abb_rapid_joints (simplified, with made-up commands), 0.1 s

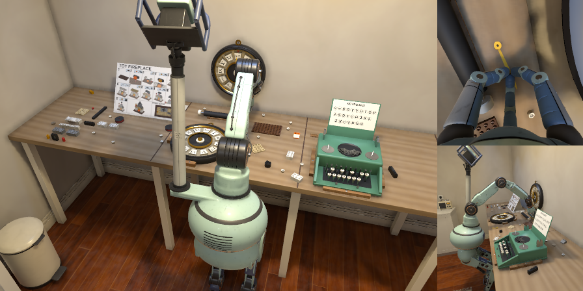R joints -3 39 82 31 32 24, 632 109 811, 31 30 -90, 71 -71 1, 4, tips 0 -10 147, 9 5 147, -9 5 147. Torso joints 182. Base. Camera -1063 -244 1858, 77 23 -60, 27 -96 -2
MoveAbsJ [-3.3,39.1,81.9,30.6,32.4,24.3], v10, fine, tool0;
g_MoveTo 4.0;
Set_thumb [0.0,-10.1,146.7];
Set_index [8.5,5.2,147.0];
Set_middle [-8.6,5.1,146.7];
Set_torso [182.4];
Set_base [0.0,0.0,0.0];

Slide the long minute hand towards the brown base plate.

MoveAbsJ [-3.6,40.7,80.8,30.9,31.7,24.0], v100, fine, tool0;
g_MoveTo 3.5;
Set_thumb [0.0,-10.4,146.8];
Set_index [8.4,5.2,147.0];
Set_middle [-9.1,4.9,146.9];
